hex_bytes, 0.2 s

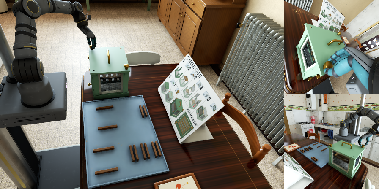R -250 662 1099, 1 100 1, 70 0 -72, 21, tips 11 22 104, 18 56 106, 3 55 105. Base. Camera 889, 6 69 72, 100 -8 0

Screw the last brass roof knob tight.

8008008008037EEC31EC9800800800800800800800800800800800800
